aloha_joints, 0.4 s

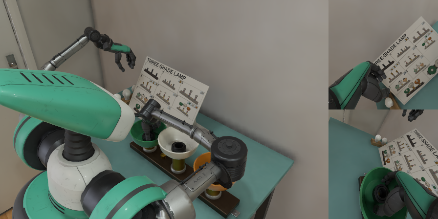R joints 103 12 -92 105 66 -64 51, 416 160 96, -1 -2 -100, 66 75 -2, 69, tips 15 5 124, 24 89 125, 6 89 125, -10 41 63, -22 39 57. L joints 115 82 -81 92 96 -70 -4, 538 429 273, 15 -3 -99, -96 25 -15, 27, tips 15 -25 125, 21 -68 125, 4 -67 125, -13 -68 122, -27 -71 109. Torso joints 225. Base. Camera -137 -504 823, 57 59 -57, 71 -71 -1
[2.016, 1.425, -1.413, 1.606, 1.675, -1.225, -0.061, 0.28, 0.015, -0.025, 0.125, 0.021, -0.068, 0.125, 0.004, -0.067, 0.125, -0.013, -0.068, 0.122, -0.027, -0.071, 0.109, 1.790, 0.209, -1.599, 1.825, 1.157, -1.117, 0.885, 0.72, 0.015, 0.005, 0.124, 0.024, 0.089, 0.125, 0.006, 0.089, 0.125, -0.010, 0.041, 0.063, -0.022, 0.039, 0.057, 0.225, 0.000, 0.000, 0.000]

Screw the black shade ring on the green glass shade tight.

[2.016, 1.425, -1.413, 1.606, 1.675, -1.226, -0.062, 0.28, 0.015, -0.025, 0.124, 0.021, -0.069, 0.125, 0.004, -0.067, 0.125, -0.013, -0.069, 0.122, -0.027, -0.070, 0.109, 1.658, 0.217, -1.472, 1.594, 1.688, -1.048, -0.298, 0.72, 0.015, 0.004, 0.124, 0.024, 0.089, 0.125, 0.006, 0.089, 0.126, -0.010, 0.041, 0.065, -0.021, 0.039, 0.059, 0.224, 0.000, 0.000, 0.000]
